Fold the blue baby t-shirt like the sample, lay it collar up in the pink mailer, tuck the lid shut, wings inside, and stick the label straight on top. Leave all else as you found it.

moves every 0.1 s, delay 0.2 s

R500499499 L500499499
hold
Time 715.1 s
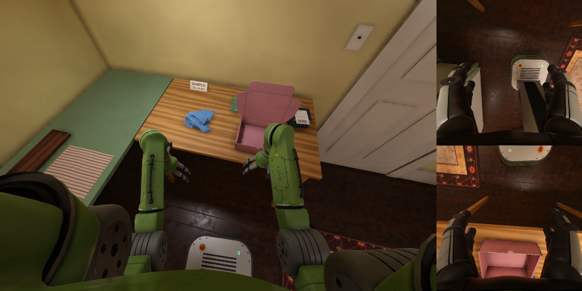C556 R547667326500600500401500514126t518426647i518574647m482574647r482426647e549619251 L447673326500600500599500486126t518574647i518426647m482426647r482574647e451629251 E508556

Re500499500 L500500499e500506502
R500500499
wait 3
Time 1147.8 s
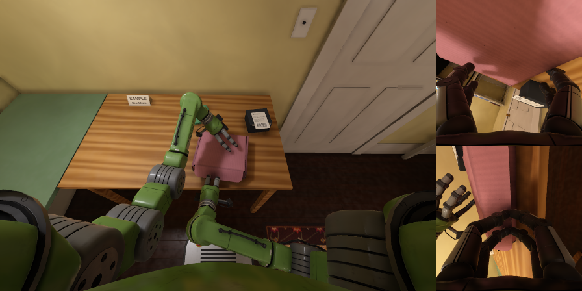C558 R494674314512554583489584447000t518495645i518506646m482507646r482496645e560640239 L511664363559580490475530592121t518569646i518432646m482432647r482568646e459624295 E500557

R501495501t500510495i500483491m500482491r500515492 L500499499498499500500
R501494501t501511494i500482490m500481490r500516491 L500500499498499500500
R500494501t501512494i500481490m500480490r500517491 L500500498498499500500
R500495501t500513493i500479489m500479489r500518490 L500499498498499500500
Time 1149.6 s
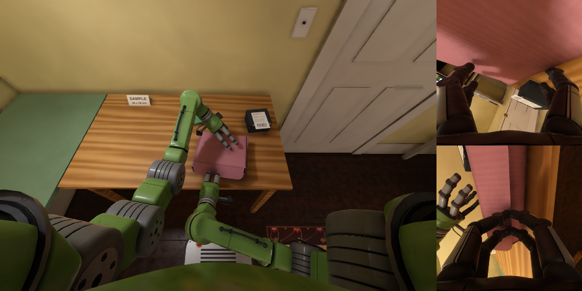C558 R494668315512554583489584447000t518496645i518506645m482506646r482497644e559640239 L511663364560579486473536589120t518568647i518432646m482432647r482568646e459622297 E500557

R500493502i500464475m500463474r500532476 L500499499496498499500
R500493502t500524484i500464474r500533475 L500499499496498499500
R501493502r500533476 L500499500496498500500
R501493502 L500499500496498500500
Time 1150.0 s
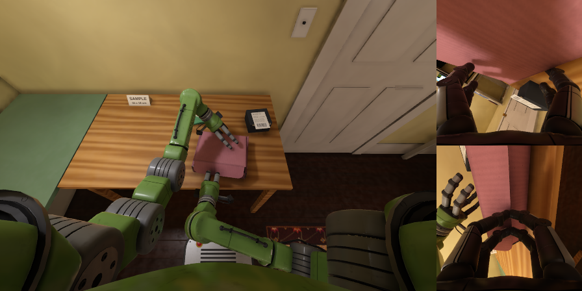C558 R494665316512554583489584447000t518496645i518506645m482506646r482497644e559639239 L511662364561577483472541587120t518568646i518432646m482432647r482568646e459620299 E500557

R501493502 L500499499496498500500
R500493502 L500499499496498499500
R500492502 L500499499496498499500
R501492503 L499499500496498500500
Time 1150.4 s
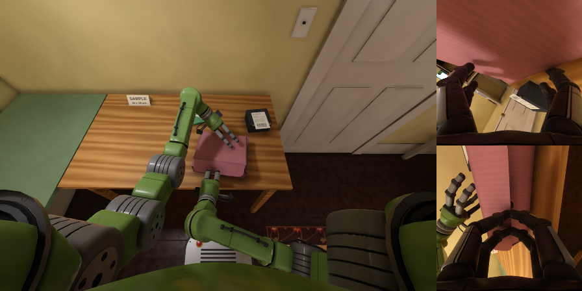C558 R494663317512554583489584447000t518496645i518506645m482506646r482497644e559639239 L512662365562576481471545585120t518568646i518432646m482432647r482568646e459619301 E500557

R501493503 L499499499496499500500
R501494503 L500499499497499500500
R501493503 L500500499497498500500
R501493504 L500500499497498500500
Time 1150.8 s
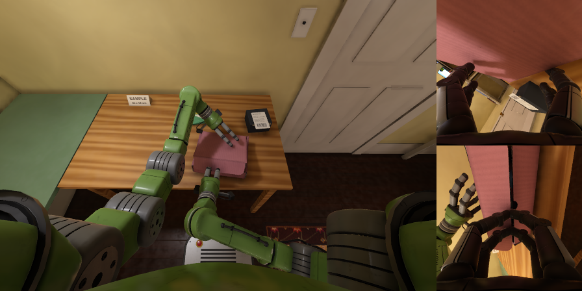C558 R495660318512554583489584447000t518496645i518506645m482506646r482497644e558639239 L512661366562575478471548582120t518568646i518432646m482432647r482568646e459617303 E500557

R501495505
R501499505 L500500498498499500500t501494502
R501501505
R501503506501500500500
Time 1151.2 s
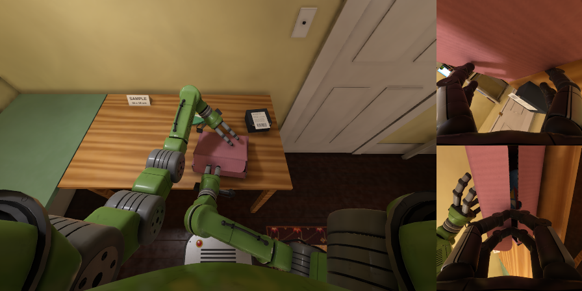C558 R495658319512554583489584447000t518497644i518506645m482507646r482497644e557639239 L512661366563575477470550581120t518568646i518432646m482432647r482568646e459616304 E500557

R501504506t501523485
R501504505502500500500
R501504506
R501504506502500501500t500523485
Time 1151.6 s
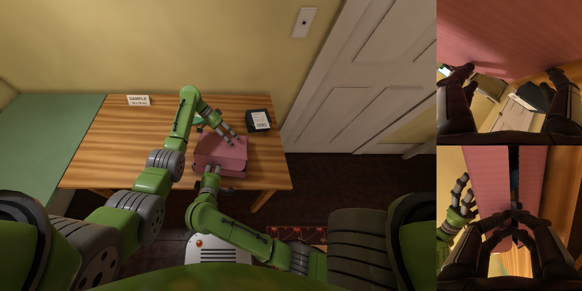C558 R495660322512553584490585448000t518497644i518506645m482507646r482497644e557639239 L512661366563575477470550581120t518568647i518432646m482432647r482568646e459616304 E500557

R501503506t500522486i500465475m500464475r500531477
R501502506502499500500t500521487i500466477m500465476r500531478 L500501497500500500500
R501502507t500522486i500465475m500465475r500532477
R501502507501500500500t500523485i500464474m500464474r500533476 Lt501494501
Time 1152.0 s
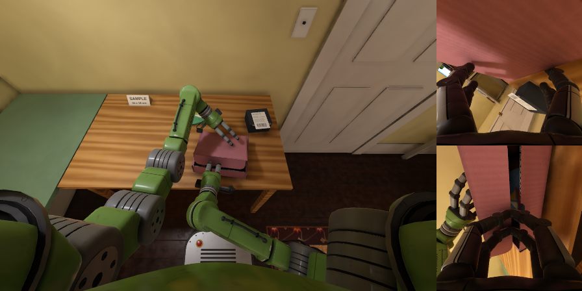C558 R496661325512551585490586450000t518497644i518506645m482506646r482497644e557640238 L512661366563575478470549582119t518568647i518432646m482432647r482568646e459616304 E500557

R501502506501500500500m500463474
R501501504
R501500503501500500500
R500500502 Lt501495501
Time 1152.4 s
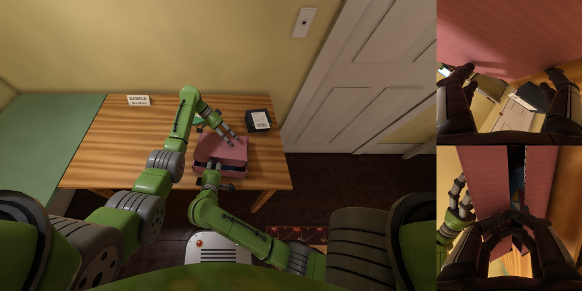C558 R496662327512550585489586451000t518497644i518506645m482506646r482497644e556640238 L512662366563575478470549582119t519567647i518432646m482432647r482568646e459616304 E500557

hold
Lt501495501
hold
Lt501496501
R501501500 L500500497500500500500
R501502500 L500501497501500500500t500496501
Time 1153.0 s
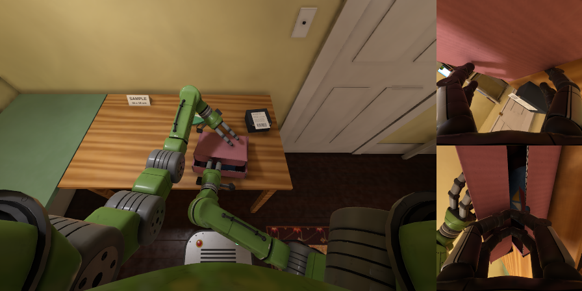C558 R496662327512550586489587451000t518497644i518506645m482506646r482497644e556640238 L512661366563575478470549582119t519567647i518432646m482432647r482568646e459616304 E500557

R500503500 L500501497501500501500
R500504500 L500501497501500501500
R500503499 L499501497502500501500
R501503499 L499501497502500501500
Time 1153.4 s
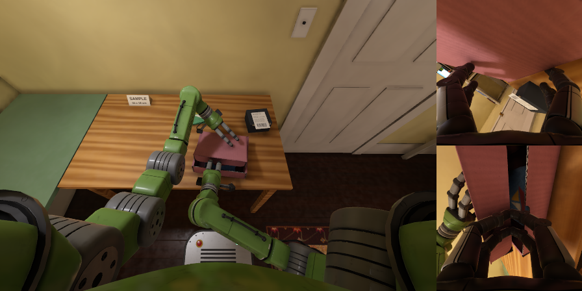C558 R496663327512550586489587451000t518497644i518506645m482506646r482497644e556640238 L512662365562576479470547583120t518568647i518432646m482432647r482568646e459617303 E500557

R501502499 L500501496502500500500
R500501499 L500501496502500500500t501496501
R500500498 L500501496503500501500
L499502496503501501500
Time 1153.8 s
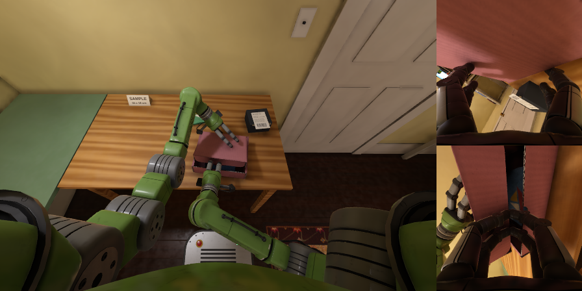C558 R496664326512550586489587451000t518497644i518506645m482506646r482497644e557640238 L512662365561577482471543585120t518568647i518432646m482432647r482568646e459619300 E500557

R500499499 L499502496503501501500t501497501i500501501
R500500499 L499503496504501501500
R500499498 L499504496504501501500i500502501
L500504495504501501500t500499500i500503501
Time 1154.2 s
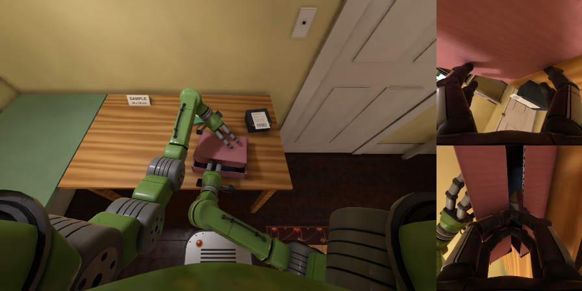C558 R496664326512550586489587451000t518497644i518506645m482506646r482497644e557640238 L511662364561578485472539587120t519566647i518430646m482432647r482568646e459621298 E500557

R499499499 L500504495504502501500
R499499499 L499505495505502501500
R500499498 L499505495505501502500i500503501
R500499498 L499504495504501502500t500499501i500503502
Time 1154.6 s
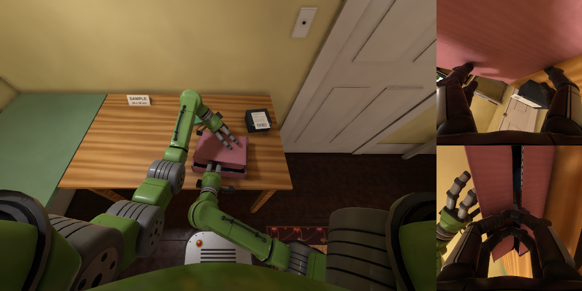C558 R496665325512550586490587451000t518497644i518506645m482506646r482497644e557640238 L511663364560579487473535590120t519567647i518431646m482432647r482568646e459622297 E500557

R500499499 L499504496504502501500i500504502
R500498499 Lt500499500
hold
L499503497
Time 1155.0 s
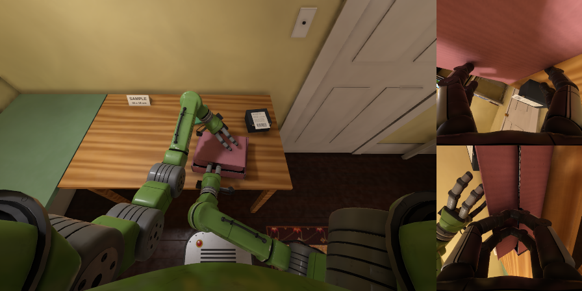C558 R496664324512550586489586451000t518497644i518506645m482506646r482497644e557640238 L511663363559580489474532591121t519568647i518432647m482432647r482568646e459624295 E500557

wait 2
R500499500 L499503497503501501500
L499504497
R500499499 L499504496504501501500i500503500
R499499498 L498504496505501501500
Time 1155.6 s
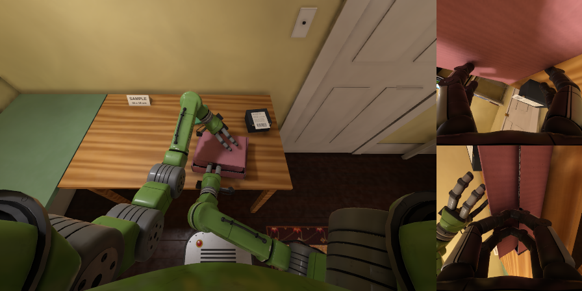C558 R496664324512550586489586451000t518497644i518506645m482506646r482497644e557640238 L511663363559580490474530592120t518568646i518432647m482432647r482568646e459624294 E500557

R499498497 L498504496505502501500t500498501
R499497496 L499504496505502501500
R500497495 L499504496504501501500t500497501
R500498495499499500500 L499503497504501501500
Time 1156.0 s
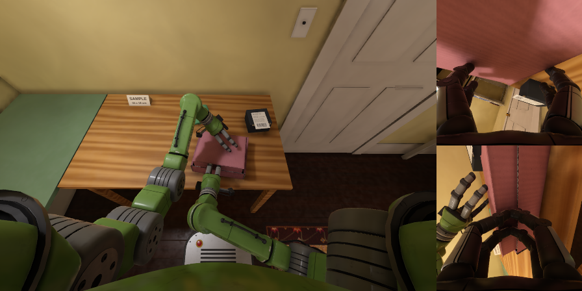C558 R495664323512550586489587451000t518497644i518506645m482506646r482497644e558640238 L511664363559581493476525594121t518569646i518432646m482432647r482568646e459626292 E500557

R501497494498500500500 L499503497
R501496494498500500500t500520487i500467477m500467477r500529479 L499503497503501500500
R501496495498500500500t500514491i500475485m500475484r500521486 L499503497503501500500
R501496495498500500500t500507496i500485492m500484491r500512493 L499502497503501500500
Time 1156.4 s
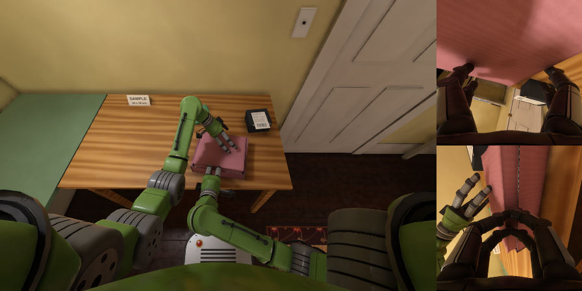C558 R495663321512552585489585449000t518497644i518506645m482506646r482497644e559639238 L511665362558581496477521595120t518568647i518432646m482432647r482568646e459628290 E500557

R501495495498500500500t500500499i500495498m500495497r500502498 L499502498503501500500
R502495496498500500500t500497500i500500499m500500499r500498500 L499502498
R502496496498500500500i500501500m500500499 L499502498502501501500i500503502
R502496496498500501500r500499500 L499502498503501501500
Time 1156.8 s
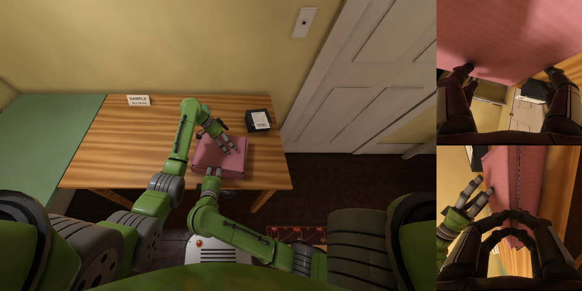C558 R496661319511555583489584446000t518493645i518506645m482507645r482494645e559639238 L511665362558581498478518596119t518567647i518432646m482432647r482568646e458629289 E500557

R502495497498500501500t500505498i500493497m500493497r500507497 L499502498
R503495497498500500500t500515492i500478487m500478487r500521487 L499502498502500500500
R503495497498500500500t500524485i500467476m500467476r500533476 L499502498t501500500
R503496497498500500500t500518489i500475483m500474483r500525483 L499502498502500501500
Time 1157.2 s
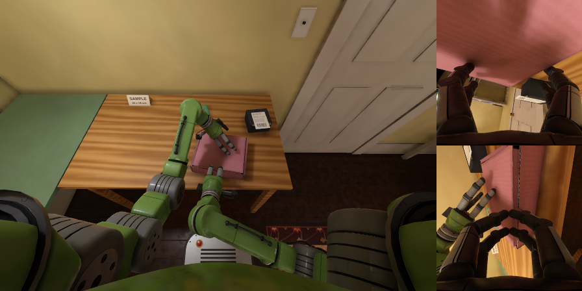C558 R497659318511557581489582444000t518494644i518505645m482506644r482494644e560638238 L510665362558582500479515596119t518567647i518432647m482432647r482568646e458629288 E500557

R504496497497500500500t500510494i500484491m500484491r500516491 Li500503500
R504496498t500503498i500494497m500494497r500506497 L500502498
R503496498499500500500t500496501i500503501m500503501r500496501 L500502498502500500500t500501500
R502497499499500500500i500503501m500503501
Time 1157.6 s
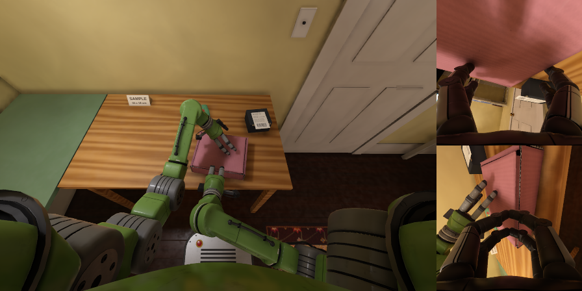C558 R499658317510560579489580441000t518494643i518505644m482505644r482495643e561637237 L510666361557582501478514597119t519567647i518432647m482432647r482568646e458630287 E500557

Ri500503501 Lt499500500
Rt500504498i500494497m500494497r500506497
Rt500516492i500478488m500478488r500522488
Rt500525485i500466476m500467476r500534477
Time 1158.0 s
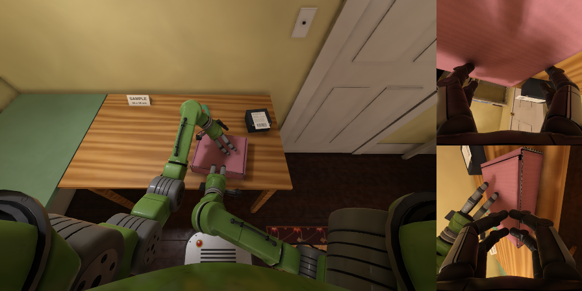C558 R499657317510561579489579440000t518492644i518507645m482507644r482492644e561637237 L511666361558582501478513597120t518568647i518432646m482432647r482568646e458630287 E500557

Rt500520488i500472481m500472481r500528482
Rt500513493i500481489m500481489r500519489
Rt500505497i500490495m500490495r500509496
Rt500498500i500500501m500500501r500500501
Rt500496501i500504502m500503502r500496502
Rm500503501
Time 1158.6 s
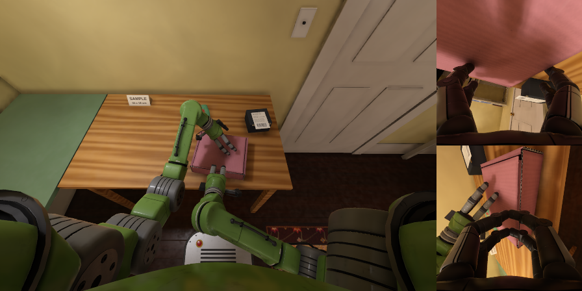C558 R499657317510561579489579440000t518493643i518505644m482506644r482494643e561637237 L510666361558582501478513597120t518568647i518432646m482432647r482568646e458630287 E500557

hold
Rt500508497i500489494m500489494r500511495
Rt500519490i500474483m500474484r500526484
Rt500525485i500466475m500467476r500533476
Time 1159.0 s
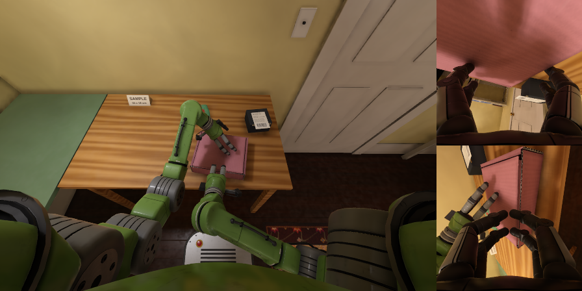C558 R499657317510561579489579440000t518493643i518505644m482506643r482494643e561637237 L510666361558582501478513597120t518568647i518432646m482432647r482568646e458630287 E500557

Rt500519489i500473482m500473482r500527482
Rt500511494i500482490m500482490r500518490 Li500503502
Rt500504497i500491496m500492496r500508496
Rt500497501i500501501m500502501r500498501
Rt500496501i500504502m500504502r500496502
Rt500497501 L500502499502500501500
Rt500499500i500501500m500501500r500499500 L500502498503500501500i500502500
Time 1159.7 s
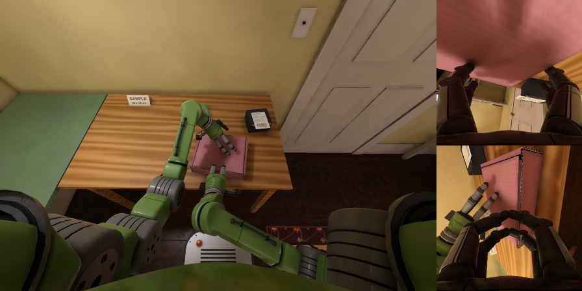C558 R499657317510561579489579440000t518492644i518506644m482506643r482493643e561637237 L510666361558582501479513597120t518568647i518432647m482432647r482568646e458630287 E500557

Rt500512494i500484491m500484491r500517491 L500503498503500501500
Rt500522488i500470480m500470480r500531480 L500503498503500501500
Rt500523486i500469478m500469478r500531478
Rt500515492i500478487m500478487r500522487 L500502498502500500500
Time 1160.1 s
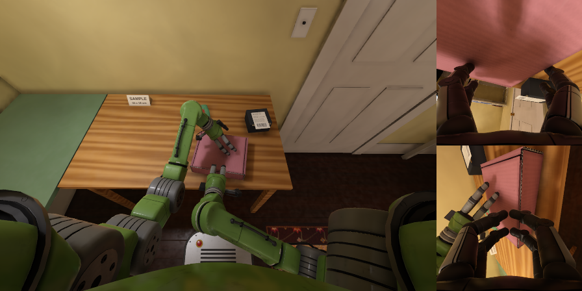C558 R499657317510561579489579440000t518494643i518505643m482505642r482495643e561637237 L510666361557582504478510597120t518568647i518432647m482432647r482568646e458631285 E500557

Rt500507496i500487493m500487494r500512493
Rt501500500i500497499m500497499r500503499
Rt500495501i500504502m500504502r500495502
Rt500496501m500504502
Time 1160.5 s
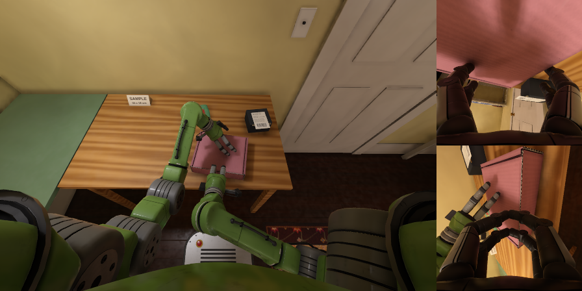C558 R499657317510561579489579440000t518494643i518505643m482505643r482495643e561637237 L511666361557582504478510597120t518568647i518432647m482432647r482568646e458631285 E500557

hold
Rt500507498i500491496m500491496r500509496 L499501499
Rt500518492i500476486m500476486r500525486
Rt500525485i500466476m500466476r500534476
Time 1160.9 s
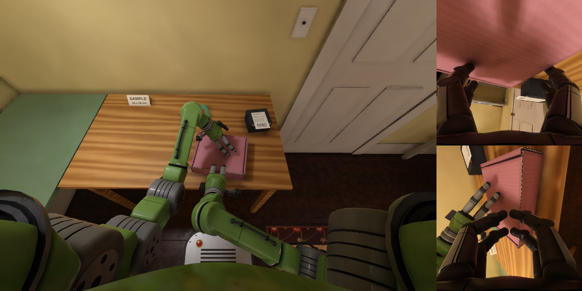C558 R499657317510561579489579440000t518491644i518507644m482508644r482492644e561637237 L510666361557582504478510597120t518568647i518432647m482432647r482568646e458631285 E500557

Rt500519489i500473482m500473482r500527482
Rt500511494i500482490m500482490r500518490 L500501499
Rt500504498i500491496m500492496r500508496
Rt500497501i500501501m500502501r500498501
Rt500496501i500504502m500504502r500496502
hold
Rt500502499i500498499m500497499r500503499
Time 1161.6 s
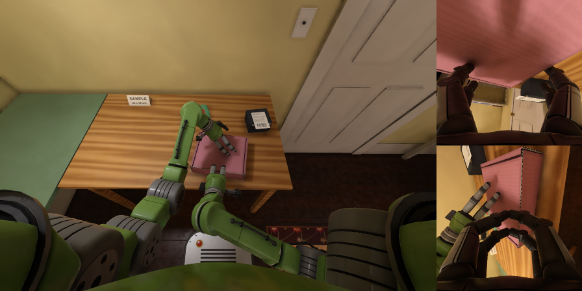C558 R499657317510561579489579440000t518492644i518506644m482507644r482493644e561637237 L510666361557582505478509597120t518568647i518432647m482432647r482568646e458631285 E500557

Rt500514493i500481489m500481489r500519489
Rt500524486i500468477m500468478r500532478
Rt500522486i500469477m500469477r500531477
Rt500515491i500478485m500478486r500522486 Li500502500
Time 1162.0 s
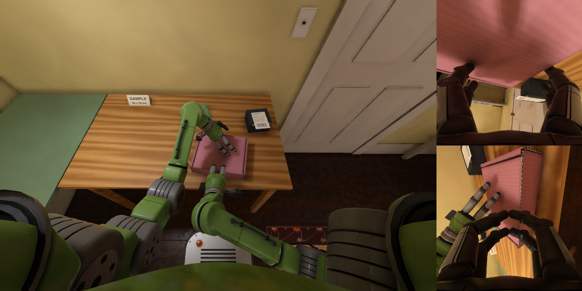C558 R499657317510561579489579440000t518495642i518505643m482505642r482495642e561637237 L510666361557582505478509597120t518568647i518432647m482432647r482568646e458631285 E500557

Rt500508496i500486493m500487493r500513493
Rt500501500i500496499m500496499r500504499
Rt500495502i500504502m500505502r500495502
Ri500504502 Li500502501
hold
Rt501505498i500493497m500493497r500507497
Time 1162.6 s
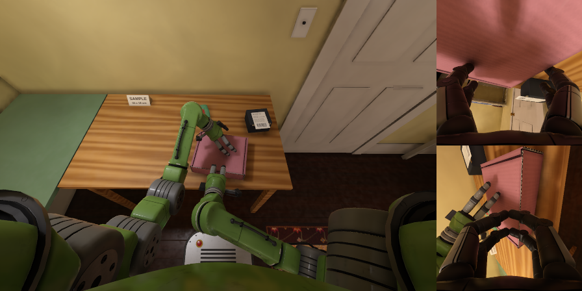C558 R499657317510561579489579440000t518491644i518507645m482508644r482492644e561637237 L510667361557582505478509597120t518568647i518432646m482432647r482568646e458631285 E500557

Rt501517491i500477486m500477487r500523487
Rt500526485i500466475m500466477r500535477
Rt500520488i500473481m500473482r500528482
Rt500512494i500482490m500482490r500518490
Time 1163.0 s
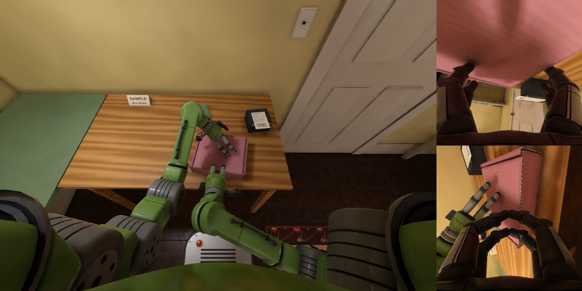C558 R499657317510561579489579440000t519495643i518505643m482505642r482495642e561637237 L510666361557582505478509597120t518568647i518432646m482432647r482568646e458631285 E500557

Rt500505497i500491496m500491496r500509496
Rt500498501i500501501m500501501r500499501
Rt500495501i500504502m500504502r500496502 Li500502501
Rt500496501
hold
Rt500511495i500485492m500485492r500515492
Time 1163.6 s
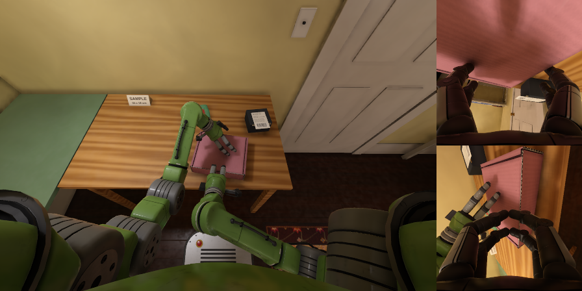C558 R499657317510561579489579440003t518490644i518508645m482509644r482491644e561637237 L510666361557582505478509597120t518568647i518432647m482432647r482568646e458631285 E500557

Rt500522488i500470480m500471481r500529481
Rt500524486i500467476m500467477r500532477
Rt500516491i500477485m500477486r500523486
Rt500508496i500486493m500486493r500513493
Rt500501499i500496498m500496498r500504498
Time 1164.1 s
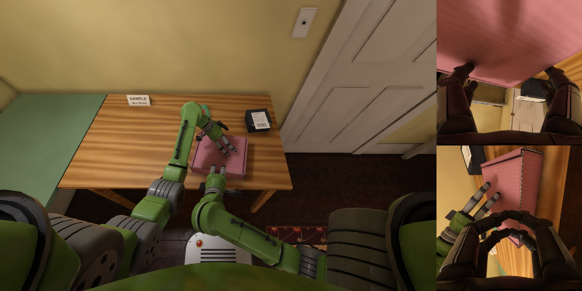C558 R499657317510561579489579440000t518493643i518505644m482506643r482494643e561637237 L510666361557582505478509597120t518568647i518432647m482432647r482568646e458631285 E500557

Rt500495501i500504502m500504502r500496502
Rt500496501i500504502m500504502r500496502
hold
Rt500509496i500489494m500488494r500512494
Rt500520490i500473483m500473484r500527484
Rt500525486i500467476m500467477r500533477
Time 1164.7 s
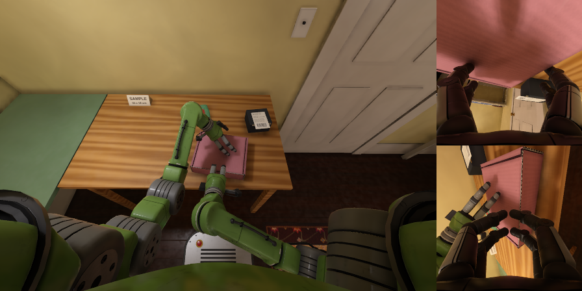C558 R499657317510561579489579440000t518493643i518505643m482506643r482494643e561637237 L510666361557582505478509597120t518568647i518432647m482432647r482568646e458631285 E500557

Rt500517491i500475484m500476484r500524484
Rt500510495i500484491m500485491r500515491
Rt500503498i500493497m500494497r500506497
Rt500496502i500503502m500504502r500496502
Rt500495502i500503502m500504502r500496502
Rm500504502r500496502
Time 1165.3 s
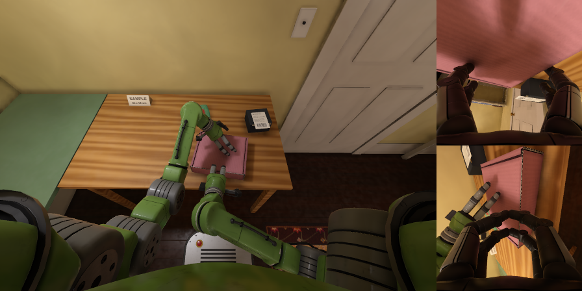C558 R499657317510561579489579440000t518493643i518506644m482506643r482494643e561637237 L510666361557582505478509597120t518568647i518432647m482432647r482568646e458631285 E500557

Rt500503499i500496499m500496499r500504499
Rt500515493i500480489m500480489r500520489
Rt500525486i500467477m500467478r500533478
Rt500522487i500470479r500530480
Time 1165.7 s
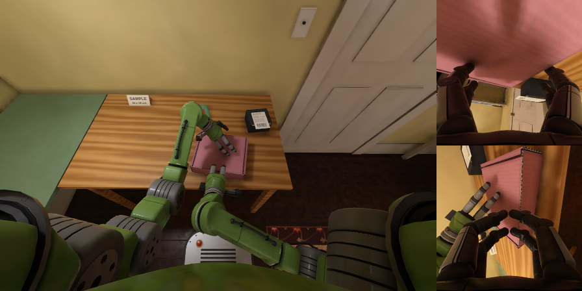C558 R499657317510561579489579440000t518494643i518505644m482505643r482495643e561637237 L510666361557582505478509597120t518568647i518432647m482432647r482568646e458631285 E500557

Rt500514492i500479487m500479488r500520488
Rt500507496i500488493m500489494r500511494
Rt500499500i500498499m500499500r500501500
Rt500496501i500504502m500504502r500496502
Rt500496501
Li500503501
Rt500509496i500488494m500488494r500512494
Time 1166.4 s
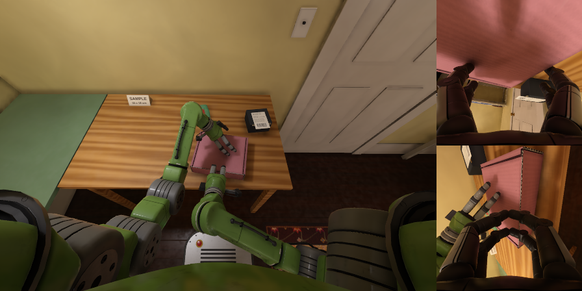C558 R499657317510561579489579440000t518492644i518507645m482507644r482492644e561637237 L510666361557582505478509597120t518568647i518432647m482432647r482568646e458631285 E500557

Rt500520489i500473482m500473483r500527483
Rt500525485i500467475m500467476r500533476
Rt500517490i500475483m500475484r500525484
Rt500510494i500484491m500484491r500515491
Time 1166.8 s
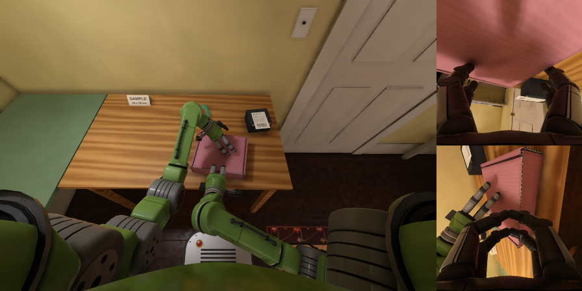C558 R499657317510561579489579440000t518494643i518505643m482505643r482494642e561637237 L510666361557582505478509597120t518568647i518432647m482432647r482568646e458631285 E500557

Rt500503498i500494497m500494497r500506497
Rt500496501i500504502m500504502r500496502
Rt500496501i500504502m500504502r500496502
Li500502500
Rt500507497i500490495m500490495r500510495
Rt500518491i500474484m500475485r500525485
Rt500525486i500466476m500467476r500533477
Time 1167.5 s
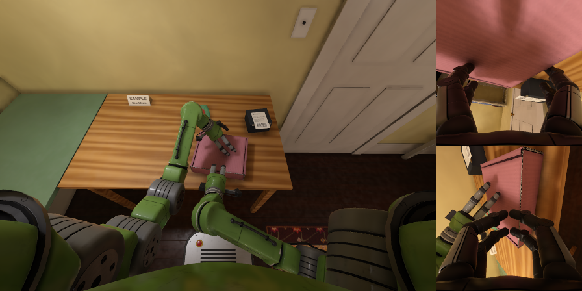C558 R499657317510561579489579440002t518491644i518508645m482509644r482491644e561637237 L510667361557582505478509597120t518568647i518432647m482432647r482568646e458631285 E500557

Rt500517491i500476485m500476485r500524486
Rt500510495i500485492m500485492r500514493
Rt500502499i500494498m500495498r500505498 Li500502501
Rt500496501i500503502m500504502r500495502
Rt500496501i500503502m500504502
Rt500497501i500503501
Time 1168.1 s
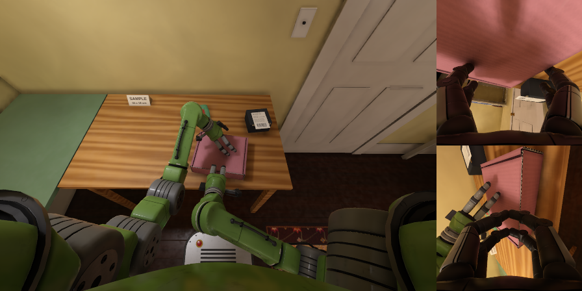C558 R499657317510561579489579440000t518492644i518506645m482507644r482493643e561637237 L510667361557582505478509597120t518568647i518432646m482432647r482568646e458631285 E500557

Rt500503499i500496498m500496498r500504499
Rt500515493i500480488m500479489r500521489
Rt500524486i500467477m500467478r500533478 Li500503501
Ri500470479m500471480r500530480
Rt500514493i500479488m500480488r500521488
